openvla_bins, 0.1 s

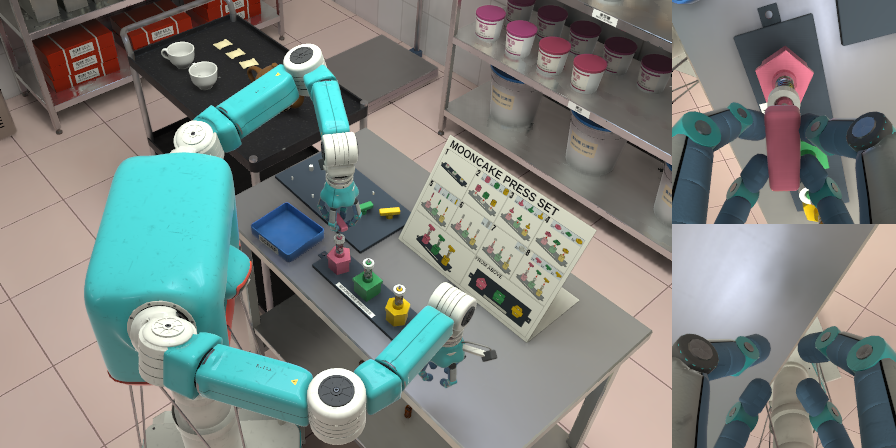R 207 299 1447, -1 71 71, -92 28 -28, 27, tips 0 -20 123, 20 0 123, 0 20 123, -20 0 123. L 8 -7 1658, 0 70 71, 36 -67 65, 23, tips 0 18 122, 20 0 122, 0 -19 122, -19 0 122. Base. Camera 1339, -1 -71 -71

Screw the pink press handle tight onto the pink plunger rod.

128 128 128 128 128 128 54 128 128 128 128 128 128 128 128 128 128 128 128 128 132 133 128 128 128 16 128 128 128 128 128 128 128 128 128 128 128 128 128 128 128
